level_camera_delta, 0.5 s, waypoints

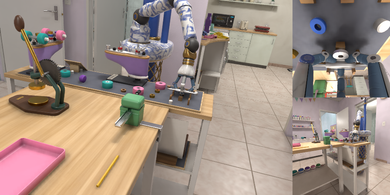R 229 434 1122, -10 94 -33, 69 -17 -70, 22, tips 0 -20 131, 16 9 131, -16 8 132. Base. Camera 1246, 4 39 92, 100 -10 0

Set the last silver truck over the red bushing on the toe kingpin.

R471441504502518500485t500507497i489494494m514494489 B500500500
